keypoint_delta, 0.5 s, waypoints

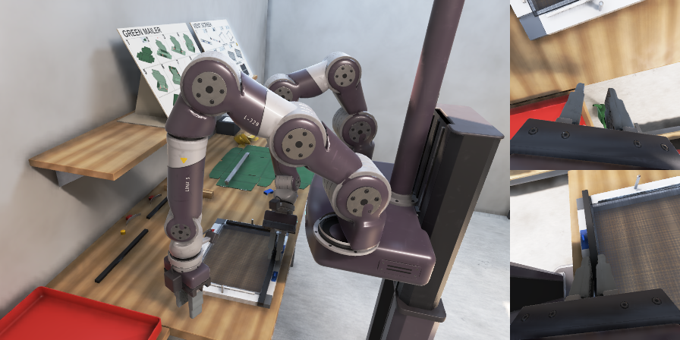R 82 646 770, -17 73 -66, -97 -1 24, 12. L -122 606 549, 0 100 0, 76 0 -65, 35. Base. Camera 681, 2 44 90, 100 -4 0

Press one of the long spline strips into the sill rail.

R501487499489502505512502500 L500500500 B500500500
